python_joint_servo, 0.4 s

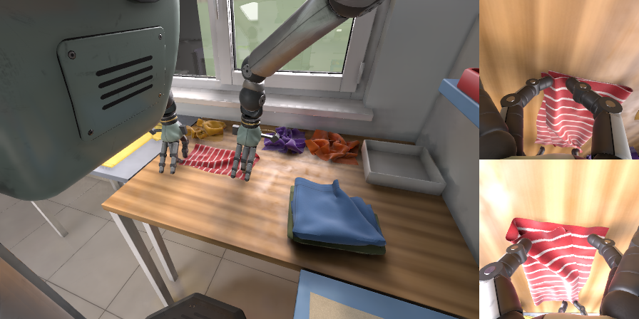R joints 85 17 -124 87 -49 -2 -23, 509 -76 29, 1 9 -100, -100 -5 -2, 77, tips 0 -48 145, 23 101 131, 0 47 147, -23 100 132. L joints 84 34 -125 97 -47 -7 -27, 480 177 19, 1 -10 -99, 100 5 0, 17, tips 0 18 145, 23 -102 129, 0 -16 146, -23 -103 129. Torso joints 798. Base. Camera -86 -279 482, 76 30 -58, 33 -94 -5
right.servo_j([1.481, 0.301, -2.160, 1.521, -0.860, -0.040, -0.403])
right.gripper.move(0.077)
right.move_thumb(0.000, -0.048, 0.145)
right.move_index(0.023, 0.101, 0.131)
right.move_middle(0.000, 0.047, 0.147)
right.move_ring(-0.023, 0.100, 0.132)
left.servo_j([1.467, 0.587, -2.179, 1.685, -0.817, -0.118, -0.464])
left.gripper.move(0.017)
left.move_thumb(0.000, 0.018, 0.145)
left.move_index(0.023, -0.102, 0.129)
left.move_middle(0.000, -0.016, 0.146)
left.move_ring(-0.023, -0.103, 0.129)
torso.move(0.798)
base.move(0.000, 0.000, 0.000)

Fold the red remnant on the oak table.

right.servo_j([1.494, 0.304, -2.152, 1.528, -0.873, -0.031, -0.400])
right.move_index(0.023, 0.103, 0.130)
right.move_middle(0.000, 0.046, 0.147)
right.move_ring(-0.023, 0.103, 0.128)
left.move_thumb(0.000, 0.019, 0.146)
left.move_middle(0.000, -0.016, 0.147)
